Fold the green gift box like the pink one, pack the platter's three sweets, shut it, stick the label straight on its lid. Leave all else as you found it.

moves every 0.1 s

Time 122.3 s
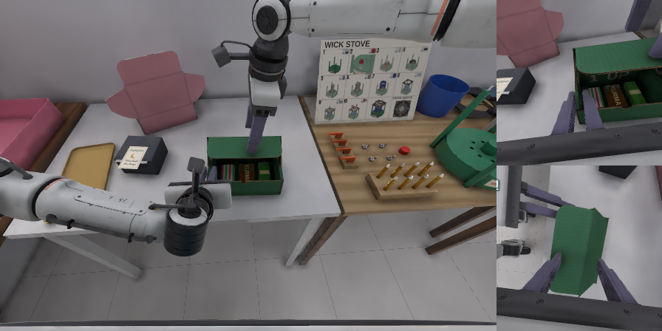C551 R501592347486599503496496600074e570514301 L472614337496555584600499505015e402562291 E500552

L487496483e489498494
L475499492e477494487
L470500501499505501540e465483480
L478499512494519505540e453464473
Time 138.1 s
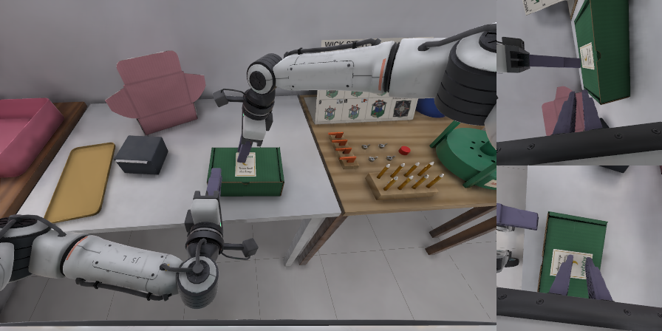C551 R494616351479598506501494600026e565528304 L475609333499524597500597476019e402583277 E500552

R500511483496500500500 L446491511500500500540e449468483
R500516491 L445491511e452466478
R501517497e498506501 L450491510e458467475
R500511499 L469494506
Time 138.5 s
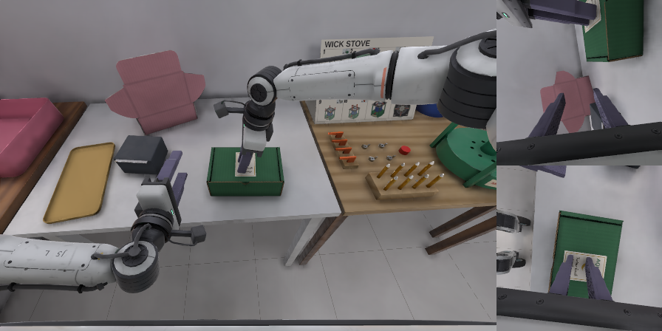C551 R494621347479598503501497600026e566529305 L452605338500524597500597476059e380568267 E500552

hold
hold
hold
hold
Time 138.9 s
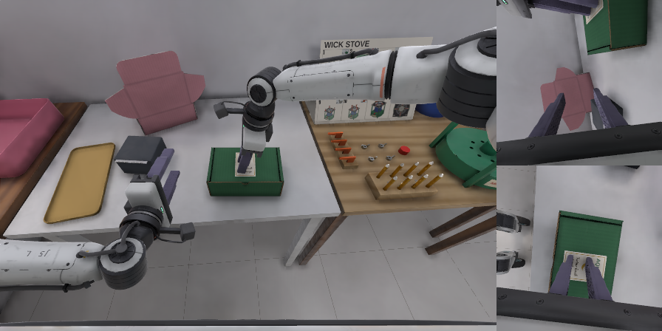C551 R494621347479598504501496600026e566529305 L449604338499524597500597476059e378566266 E500552

hold
R502489500
R507471501500499500534
R521468504501500501500
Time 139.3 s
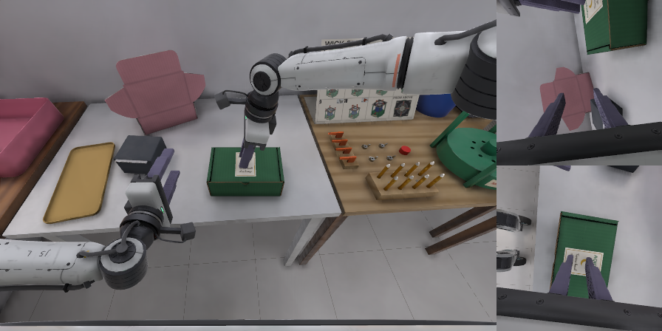C551 R496613347479598504500496600026e568526304 L449604338499524597500597476059e378566266 E500552

R536479505e531486493
R544488507500500501500e536490490
R547491507501500501500e539495488
R548492507501500501500e537498487
